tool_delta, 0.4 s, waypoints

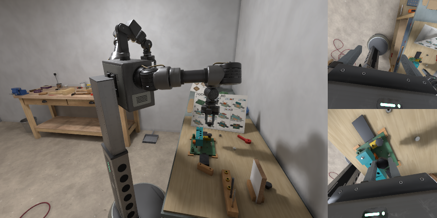R 282 509 975, 0 100 -1, 88 -1 -48, 32. L -141 202 1417, 0 100 0, 94 0 -34, 110. Base. Camera 691, -2 37 93, 100 5 0

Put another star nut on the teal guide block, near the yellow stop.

R507442500501500447468 L500500500 B500500500
